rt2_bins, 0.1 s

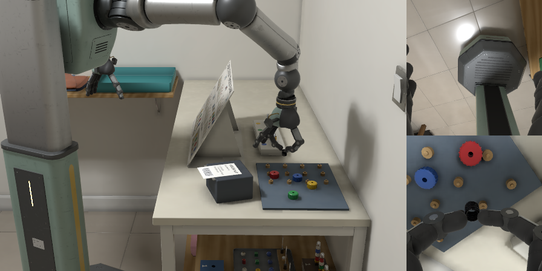R 253 -656 84, 0 0 -100, 25 97 0, 10, tips 0 -16 129, 23 91 138, 0 11 131, -23 92 138. L 454 170 112, 0 0 -100, 0 -100 0, 126, tips 0 76 145, 23 -74 147, 0 -74 147, -23 -74 147. Base. Camera -1171 -1075 721, 83 41 -37, 44 -90 -1

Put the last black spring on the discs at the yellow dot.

0 147 131 129 128 128 130 255 128 128 128 128 128 128 128 128 128 128 128 128 128 128 128 128 128 128 0 128 128 128 128 128 128 128 128 128 128 128 128 128 128 128
